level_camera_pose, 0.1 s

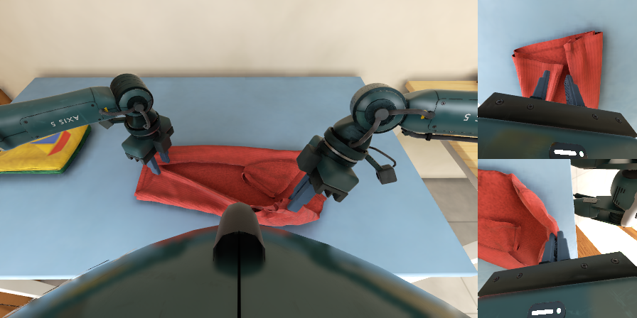R 105 385 196, -42 87 -27, -3 -31 -95, 3. L -201 463 345, -2 100 -1, 39 2 92, 30. Base. Head 0 52. Camera 1286, 0 79 62, 100 0 0
R526596299458587473497469405003 L450616336498600499539502592030 B500500500 E500500

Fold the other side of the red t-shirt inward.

R526596299458586473497469405000 L450620336498600500538501592030 E501500
